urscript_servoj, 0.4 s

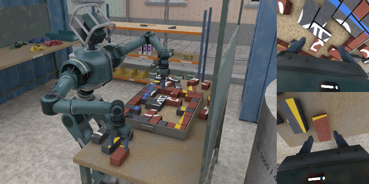R joints 75 74 -79 100 -95 88 -64, 427 -410 89, -1 0 -100, 100 0 -1, 68. L joints 121 50 -121 110 -74 78 -104, 433 229 170, 1 0 -100, -38 92 0, 110. Torso joints 360. Base. Camera 907 -1246 811, -37 83 -41, 91 41 0
servoj([1.3095, 1.2966, -1.3794, 1.7523, -1.6514, 1.5320, -1.1167]) # right
rq_move(98) # right
servoj([2.1032, 0.8642, -2.1033, 1.9151, -1.2890, 1.3552, -1.8168]) # left
rq_move(0) # left
set_torso([0.360])
set_base([0.000, 0.000, 0.0000])

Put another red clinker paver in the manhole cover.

servoj([1.2821, 1.2857, -1.3908, 1.7484, -1.6681, 1.4969, -1.1085]) # right
